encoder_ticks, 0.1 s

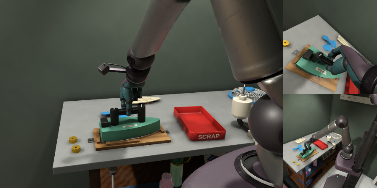R joints -47 28 -43 115 2 11 29, 538 50 104, 0 0 -100, 95 -31 0, 16, tips 15 31 124, 24 63 126, 7 63 125, -9 40 60, -21 39 54. Torso joints 625. Base. Camera -133 435 426, 79 -52 -32, -54 -84 1
1516,2364,1560,3353,2069,2175,2379,16,15,31,124,24,63,126,7,63,125,-9,40,60,-21,39,54,625,0,0,2048

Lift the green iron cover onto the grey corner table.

1484,2325,1522,3339,2049,2227,2380,1,18,56,115,22,50,122,5,53,120,-9,40,59,-21,40,53,625,0,0,2048
